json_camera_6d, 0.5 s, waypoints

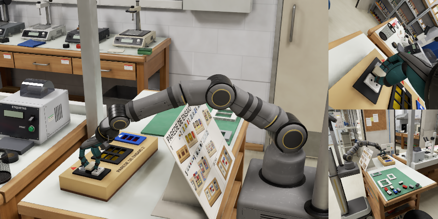R -241 182 1432, 0 91 40, -92 -16 36, 22, tips 12 22 104, 18 56 105, 4 57 106. Base. Camera 793, 0 -93 -38
{"arm": {"position": [-0.241, 0.182, 1.432], "rotation": [-0.393, 0.372, -0.841, -0.919, -0.157, 0.361], "gripper": 0.022, "thumb": [0.012, 0.022, 0.104], "index": [0.018, 0.056, 0.105], "middle": [0.004, 0.057, 0.106]}, "base": [0.000, 0.000, 0.000]}

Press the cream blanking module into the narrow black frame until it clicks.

{"arm": {"position": [-0.241, 0.181, 1.432], "rotation": [-0.393, 0.371, -0.841, -0.919, -0.157, 0.360], "gripper": 0.030, "thumb": [0.012, 0.019, 0.104], "index": [0.018, 0.061, 0.105], "middle": [0.004, 0.060, 0.106]}, "base": [0.000, 0.001, 0.000]}
